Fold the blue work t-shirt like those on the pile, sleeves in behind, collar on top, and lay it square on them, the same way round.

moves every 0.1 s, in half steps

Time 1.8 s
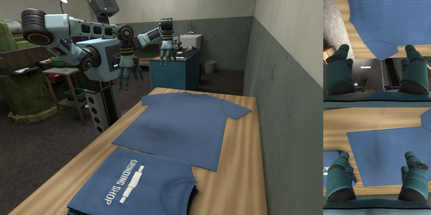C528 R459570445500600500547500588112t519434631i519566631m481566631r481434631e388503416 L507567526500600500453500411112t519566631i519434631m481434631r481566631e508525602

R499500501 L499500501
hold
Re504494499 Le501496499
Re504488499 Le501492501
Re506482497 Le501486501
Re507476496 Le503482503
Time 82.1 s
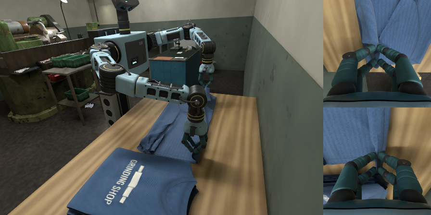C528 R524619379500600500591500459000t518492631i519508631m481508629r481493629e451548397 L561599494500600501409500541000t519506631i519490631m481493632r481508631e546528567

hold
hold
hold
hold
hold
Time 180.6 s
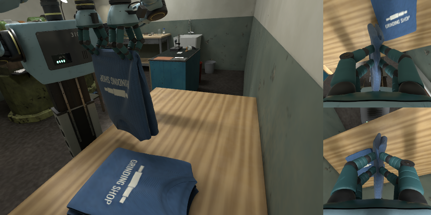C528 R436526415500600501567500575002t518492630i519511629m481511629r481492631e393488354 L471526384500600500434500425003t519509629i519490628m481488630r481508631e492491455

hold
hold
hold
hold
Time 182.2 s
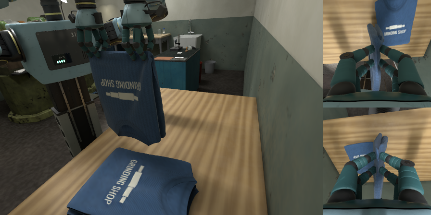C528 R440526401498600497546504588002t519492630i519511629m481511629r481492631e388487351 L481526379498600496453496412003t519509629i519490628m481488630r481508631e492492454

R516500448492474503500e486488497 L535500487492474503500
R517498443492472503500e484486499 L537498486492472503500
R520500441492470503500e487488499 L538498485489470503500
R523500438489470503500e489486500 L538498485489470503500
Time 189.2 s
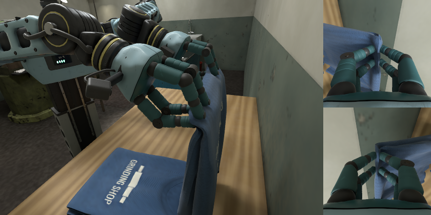C528 R509532302581549469454587518001t519493630i519511629m481510628r481492631e391512345 L525532346581549469546413482003t518509629i519491628m481489629r481509631e485499440

R503532500494500492500 L506532500496500490500
R497536503496500493500 L500538503e497514492
R492544506 L494542506497500494500
R487548507499500496500 L489548506
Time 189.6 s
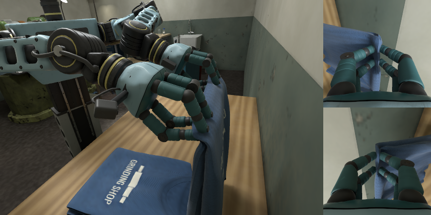C528 R509538302583545468458589516001t519493630i519511629m481510628r481492631e390514344 L526538345583545468542411484003t518509629i519491628m481489629r481509631e485501439

R483548508 L486548508
R480546511 L483546508499500499500
R476538513 L477538511500500500500
R470532515501498501500 L472530514500500503500
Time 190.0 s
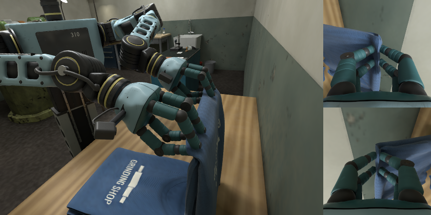C528 R507546302584544467459590516001t519493630i519511629m481510628r481492631e387517342 L524546346584544468541410484003t518509629i519491628m481489629r481509631e485504439

R462524518501498504500 L463524517501500504500
R453520521503500506500 L456520521503500506500
R446516525503500506500 L448518524503500506500
R439516527503500506500 L441516525503498506500
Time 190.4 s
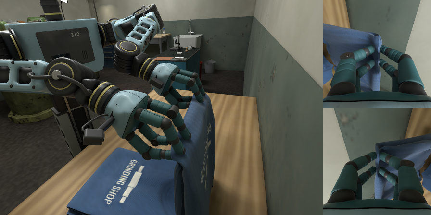C528 R501550305583546468457589517001t519493630i519511629m481510628r481492631e380518338 L518550349583546468543411483003t518509629i519491628m481489629r481509631e486504440

R433514530501498507500 L436514527501498507500
R431514530501498507500 L432514528501498507500
R431516530503498508500 L433514530501500507500
R432518531503500508500 L433518530503500506500
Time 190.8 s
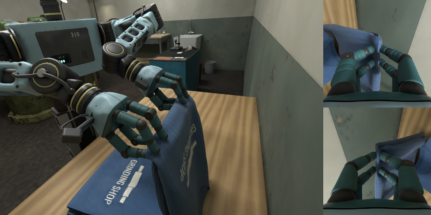C528 R490552309581549469454587518001t519493630i519511629m481510628r481492631e369518335 L507552353581550468546413482003t518509629i519491628m481489629r481509631e486503440

R435522528503500508500 L438522528503500506500
R439526527503500508500 L441526525504500507500
R443532525 L445530524503498508500
R445536524504500507500 L446532522503498508500
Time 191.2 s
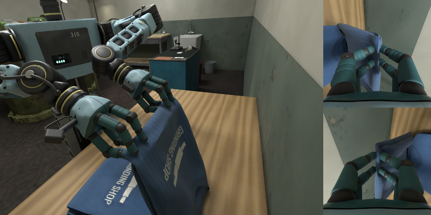C528 R480556313579553469450585519001t519493630i519511629m481510628r481492631e360519333 L497557357579553469549415481003t518509629i519491628m481489629r481509631e486504439

R446538522504498507500e462502496 L446536522501498507500e490508487
R448540524503498508500 L448540524501500507500e492510489
R448542524501498507500 L448542524501500507500
R448544524501500507500 L450544524504500507500
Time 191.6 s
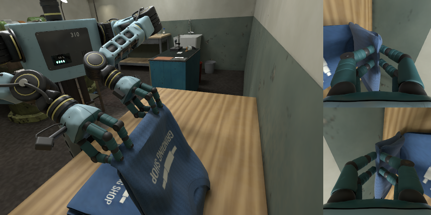C528 R471563316577557470447582520001t519494630i519511629m481510628r481492631e353520332 L489563360577556470553417480003t518509629i519491628m481489629r481509631e485506438

R450546524504500507500 L450546524504500507500
R452548523503500508500 L449548523504500507500
R453548521503500508500 L450548521501500507500
R452548523 L453548521501498507500
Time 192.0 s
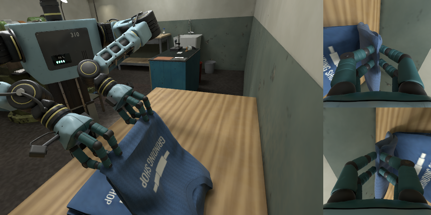C528 R464570319575559471444580521001t519494630i519511629m481510628r481492631e347522332 L481570363575559471555420478003t518509629i519491628m481489629r481509631e483510435

R453548521501500507500 L453548521501500507500
R453546521503500506500 L453548521503500508500
R453546521504500507500 L455546523
R455544520503500506500 L456544521501500507500
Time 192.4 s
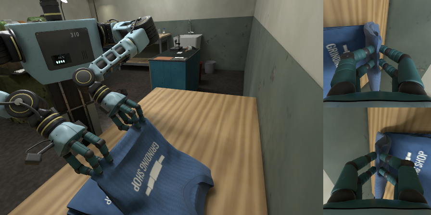C528 R456579322573563472441578523001t519494630i519511629m481510628r481492631e342525333 L473579366572563472559422477003t518509629i519491628m481489629r481509631e481514433

R456544521501500507500 L456542521501498507500
R458542520501498507500 L458542520501498507500
R459544521501498507500 L458542520503500506500
R459542518503500506500 L460542520503500506500
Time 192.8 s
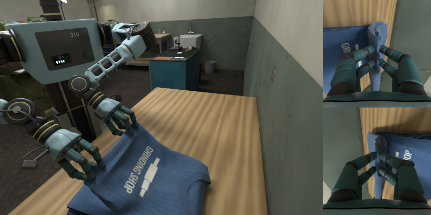C528 R449586325570566473439575523001t519494630i519511629m481510628r481492631e337526334 L466586369571565473561424477003t518509629i519490628m481489629r481509631e479519431

R462542518503500506500 L462542518503500506500
R463540517503500506500 L462542518501500507500
R465540518503500506500 L463540517
R466538517503500506500 L466538517500500506500
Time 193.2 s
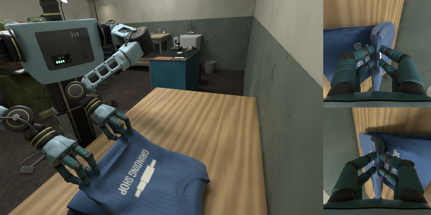C528 R443593327568568474437573525001t519494630i519511629m481510629r481492631e334528335 L460593371568568474563427476003t518509629i519490628m481489629r481509631e476523429

R466536517 L467536515501500504500
R467536515500498506500 L467536515503500506500m500529483
R469534514500498506500 L469534514
R470532513501500504500 L472532514501500504500
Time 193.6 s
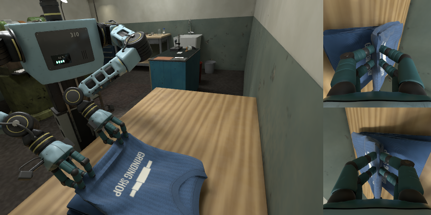C528 R437599329567570475434571525001t519494630i519511629m481510629r481492631e331529336 L455599373567570474565428474003t518509629i519490628m481489630r481509631e473528428

R473530513501500504500 L475530514501500504500
R475530514501500504500 L475530514500500506500
R476526513 L476528513
R479526513501500504500 L479526513501500504500
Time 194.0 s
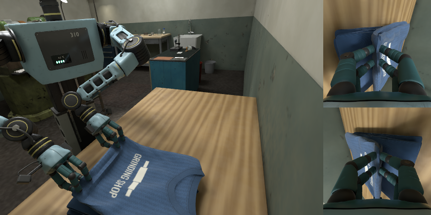C528 R434604331565572475433570526001t519494630i519511629m481510629r481492631e329531337 L451604374566571475566430474003t518509629i519490628m481489630r481509631e471531427

R482522510 L482522510501500504500
R483520508 L483520508
R483518508500500503500 L484518507
R486516508 L486516508500500503500
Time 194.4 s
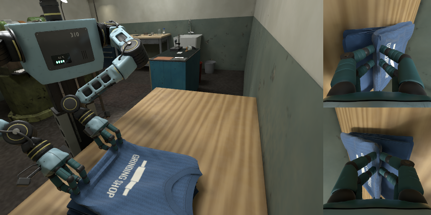C528 R430608332564573475432569526001t519494630i519511629m481510629r481492631e328532338 L448608376564573475568431474003t518509629i519490628m481489630r481509631e469534427

hold
hold
hold
hold
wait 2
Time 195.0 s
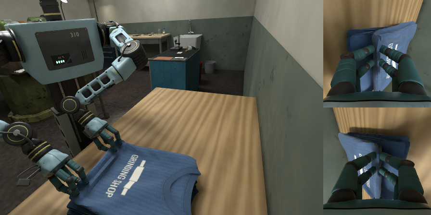C528 R429609333564573475432568526001t519494630i519511629m481510629r481492631e328532338 L446609376564573475568432473003t518509629i519490628m481489630r481509631e469534427

hold
R501498501
hold
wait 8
R497502506 L497502503
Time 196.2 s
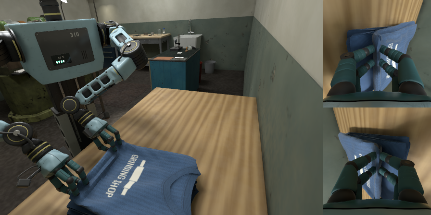C528 R429609332564573475432568526001t519494630i519511629m481510629r481492631e328532338 L447609376564573475568432473003t518509629i519490628m481489630r481509631e469534427

R494504506 L493504504
R492506506 L492506506499500499500
R487508507499500499500 L487508507
R484510507 L484510507
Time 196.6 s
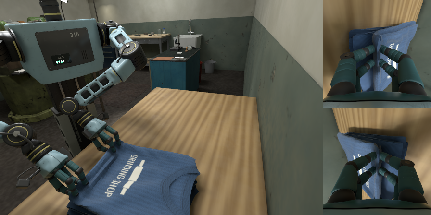C528 R428611333564573475432569526001t519494630i519511629m481510629r481492631e327532338 L445611377564573475568431474003t518509629i519490628m481489630r481509631e468535426

R483512508500500497500 L483512508499498499500
R483514508 L483514508
R483514508500500497500 L483514508499500499500
R483514508 L483514508499500499500
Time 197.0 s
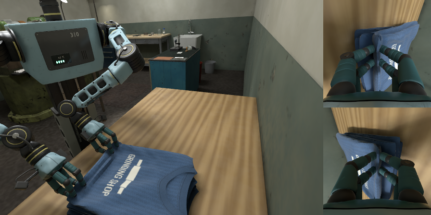C528 R425613334565572475433569526001t519494630i519511629m481510629r481492631e325533339 L442613377565572475567431474003t518509629i519490628m481489630r481509631e465537426

R484512507 L484512507
R487510507499498499500 L487510507499500499500
R489506506 L489508506
R493504504
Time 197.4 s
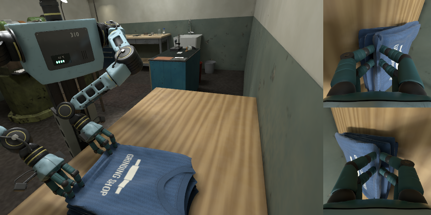C528 R423615334566571475433570526001t519494630i519511629m481511629r481492631e324534340 L440615378565571474566430474003t518509629i519490629m481488630r481509631e463539425

L496502504500500500500
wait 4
Rt499517490i500475485m500475486r500528481 L499498501500500500500t500484492i500524487m500528484r500470481
Rt499502497i500490495m500490495r500512492 Lt500498498i500509496m500512494r500487492
R499496504t499478502i500516502m500516502r500483501 Lt501521502i500483502m500485501r500516500
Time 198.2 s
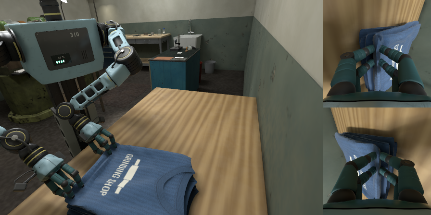C528 R423615334566571475433570526002t519493630i519511629m481511629r481492630e324534340 L440615378566571475566430474003t518509629i519490629m481488630r481509631e463539425

Rt499470502i500531502m500531502r500466500 L500498503t501530502i500468502m500470501r500533500
Rt500464501i500535502m500535502r500463500 Lt501532502i500464502m500466501r500536500
Rt500478499r500474499 Lt500520500i500471500m500466499
R501500501t500490499i500511499m500511499r500489499 Lt500508500i500488500m500481499r500511499
